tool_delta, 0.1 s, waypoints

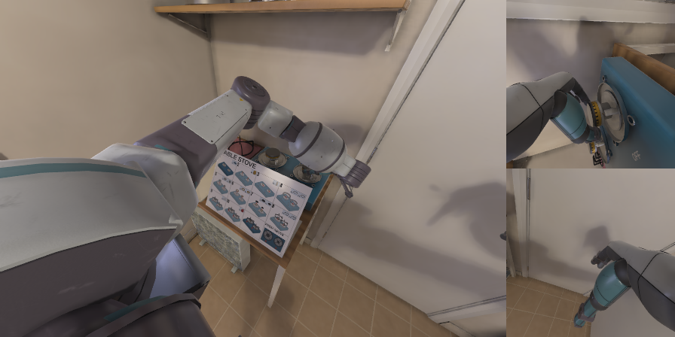R 652 443 162, 0 100 0, 71 0 71, 119, tips 21 -14 152, 30 130 154, 6 130 154. L 281 554 628, -69 55 48, -58 -1 -82, 38, tips 21 -18 153, 22 -98 154, 9 -55 79. Base. Head 45 42. Camera 688, 0 67 74, 100 0 0

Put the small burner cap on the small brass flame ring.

R500500501i500500500m500500500 L492500495500500500505t500504500i500496500m500500500 B500500500 E498499
